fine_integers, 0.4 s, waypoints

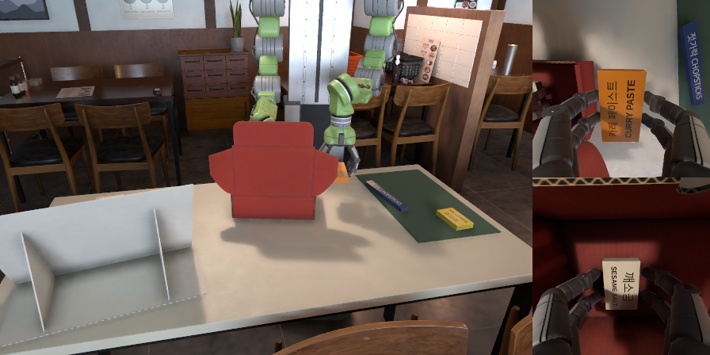R 475 -210 15, 0 0 -100, 1 100 0, 58, tips 19 -37 147, 18 37 147, -18 37 147, -18 -37 147. L 450 25 117, 0 0 -100, 3 100 0, 55, tips 18 35 146, 18 -36 146, -18 -36 146, -18 36 146. Base. Camera 1541 -156 622, -90 -3 -44, -3 100 -1
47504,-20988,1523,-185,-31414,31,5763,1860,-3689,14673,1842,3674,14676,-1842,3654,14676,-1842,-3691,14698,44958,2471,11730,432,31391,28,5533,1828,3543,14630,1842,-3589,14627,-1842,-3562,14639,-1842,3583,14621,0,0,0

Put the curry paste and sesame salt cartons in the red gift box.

47490,-21027,3641,-185,-31415,28,5970,1860,-3770,14674,1842,3775,14677,-1842,3780,14676,-1842,-3759,14699,44924,2463,11801,455,31391,11,4041,1827,3113,14567,1842,-3075,14547,-1842,-3048,14556,-1842,3056,14555,-13,9,0
